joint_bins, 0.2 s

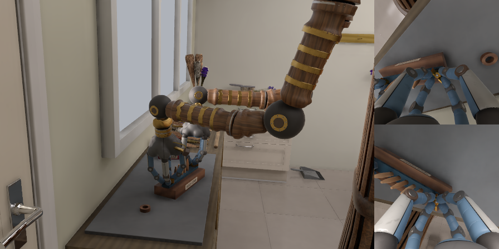R joints 28 15 -52 83 22 -88 132, 608 -77 80, -1 18 -98, -34 -93 -17, 15, tips 0 -18 176, 12 1 173, 3 17 175, -17 -2 176. L joints -7 10 1 84 11 -93 -58, 609 133 82, -1 -19 -98, -43 89 -17, 21, tips 0 21 179, 19 -9 178, 0 -20 179, -22 8 179. Torso joints 697. Base. Camera 67 1138 568, 41 -88 -24, -90 -43 3

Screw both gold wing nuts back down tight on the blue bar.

128 129 127 127 129 127 117 29 128 121 132 138 127 133 128 138 134 118 128 134 124 128 133 127 128 128 184 42 128 128 128 131 130 127 128 127 128 126 126 127 128 128 128 128
